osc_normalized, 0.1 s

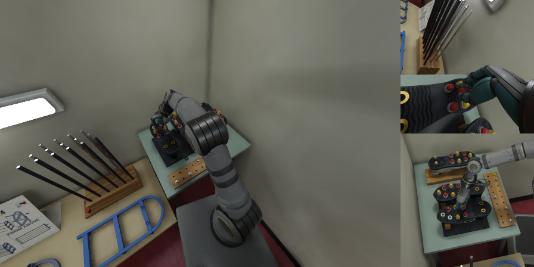R 561 180 975, -1 -1 -100, 58 82 -1, 10, tips 13 28 104, 21 50 106, 5 51 105. Base. Camera 14 134 1490, 63 -21 -75, -32 -95 0

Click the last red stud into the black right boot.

[0.104, 0.060, -0.014, 0.006, -0.001, -0.016, 1.00, 0.000, 0.000, 0.000, 0.000, 0.000, 0.000, 0.000, 0.000, 0.000, 0.000, 0.000, 0.000]
